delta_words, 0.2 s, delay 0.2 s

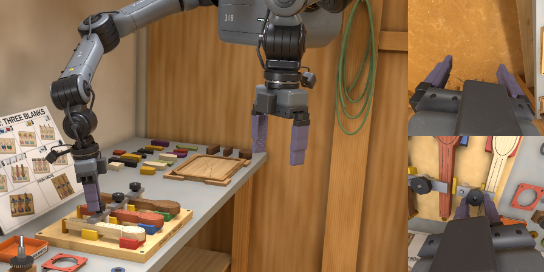R -257 495 1406, 16 99 1, 6 0 -100, 33. L 149 262 1074, 0 100 0, -59 0 81, 94. Base. Camera 1456, 1 22 98, 100 -4 0

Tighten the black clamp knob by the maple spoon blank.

R down 1 tipaway 0 open 15 L right 0 B500500500
